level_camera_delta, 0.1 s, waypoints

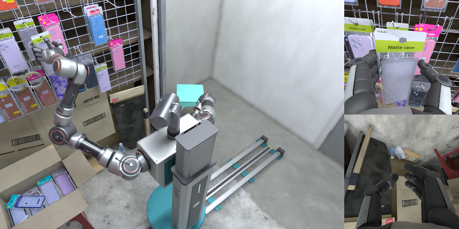R -120 1414 1184, -61 77 20, -31 0 -95, 13, tips 0 -16 145, 23 15 147, 0 14 147, -23 14 147. L -601 551 1031, -65 -1 76, 76 0 65, 67, tips 0 46 145, 23 -39 147, 0 -39 146, -23 -40 146. Base. Camera 1937, 1 69 72, 100 -1 0

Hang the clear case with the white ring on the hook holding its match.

R501501500500499500499t500500500i500500500m500500499r500500499 L474499494499500499486t500486499i500505500m500505500r500505500 B500500500
